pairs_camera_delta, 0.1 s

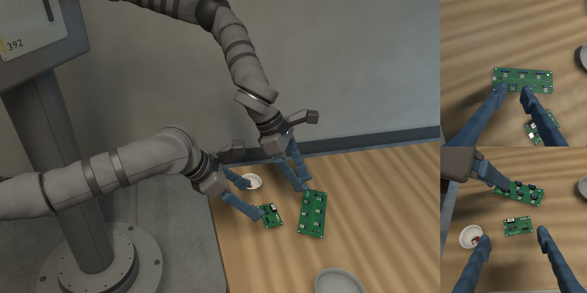R 68 122 807, 65 47 60, 25 61 -75, 84. L 202 85 850, 50 79 37, -39 58 -72, 25. Camera 1435, 0 -78 -63

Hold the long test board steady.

R: position x=+0 y=+0 z=+0 rotation rx=+0.1 ry=+0.0 rz=+0.0 | L: position x=+23 y=+16 z=+0 rotation rx=-0.5 ry=-3.3 rz=-4.6
